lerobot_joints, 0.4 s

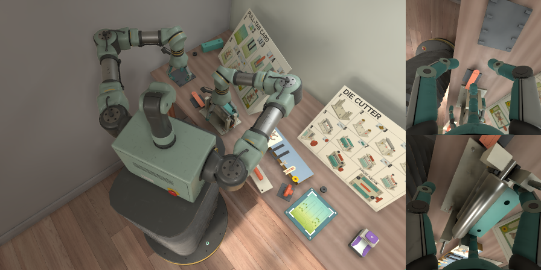R joints 98 14 -109 106 -112 86 -90, 435 -16 68, 0 -1 -100, 90 -43 0, 142, tips 0 -82 147, 73 42 144, -74 42 145. L joints 99 45 -100 102 -117 102 45, 501 240 129, 0 0 -100, 94 34 0, 62, tips 0 39 147, 34 -20 147, -34 -19 147. Torso joints 328. Base. Camera -246 -273 1110, 43 23 -87, 45 -89 -1
{"right_j1.pos": 98.0, "right_j2.pos": 14.0, "right_j3.pos": -109.0, "right_j4.pos": 105.5, "right_j5.pos": -111.9, "right_j6.pos": 85.8, "right_j7.pos": -89.8, "right_grip.pos": 100, "right_thumb_x.pos": 0.0, "right_thumb_y.pos": -81.9, "right_thumb_z.pos": 146.5, "right_index_x.pos": 72.9, "right_index_y.pos": 42.4, "right_index_z.pos": 144.3, "right_middle_x.pos": -73.9, "right_middle_y.pos": 42.5, "right_middle_z.pos": 144.8, "left_j1.pos": 98.9, "left_j2.pos": 44.9, "left_j3.pos": -100.1, "left_j4.pos": 102.3, "left_j5.pos": -116.8, "left_j6.pos": 102.3, "left_j7.pos": 45.0, "left_grip.pos": 44, "left_thumb_x.pos": 0.0, "left_thumb_y.pos": 39.1, "left_thumb_z.pos": 146.7, "left_index_x.pos": 33.9, "left_index_y.pos": -19.5, "left_index_z.pos": 146.7, "left_middle_x.pos": -34.0, "left_middle_y.pos": -19.5, "left_middle_z.pos": 146.6, "t1.pos": 328.4, "forward.pos": 0.0, "left.pos": 0.0, "turn_left.pos": 0.0}

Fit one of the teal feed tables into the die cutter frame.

{"right_j1.pos": 95.9, "right_j2.pos": 13.8, "right_j3.pos": -110.2, "right_j4.pos": 105.0, "right_j5.pos": -113.7, "right_j6.pos": 84.3, "right_j7.pos": -88.7, "right_grip.pos": 100, "right_thumb_x.pos": 0.0, "right_thumb_y.pos": -82.2, "right_thumb_z.pos": 145.7, "right_index_x.pos": 70.9, "right_index_y.pos": 42.1, "right_index_z.pos": 145.0, "right_middle_x.pos": -71.7, "right_middle_y.pos": 41.1, "right_middle_z.pos": 145.5, "left_j1.pos": 98.9, "left_j2.pos": 44.9, "left_j3.pos": -100.1, "left_j4.pos": 102.3, "left_j5.pos": -116.8, "left_j6.pos": 102.3, "left_j7.pos": 45.0, "left_grip.pos": 44, "left_thumb_x.pos": 0.0, "left_thumb_y.pos": 39.5, "left_thumb_z.pos": 147.2, "left_index_x.pos": 34.4, "left_index_y.pos": -19.4, "left_index_z.pos": 146.6, "left_middle_x.pos": -33.8, "left_middle_y.pos": -19.2, "left_middle_z.pos": 146.6, "t1.pos": 328.4, "forward.pos": 0.2, "left.pos": 0.2, "turn_left.pos": 0.0}
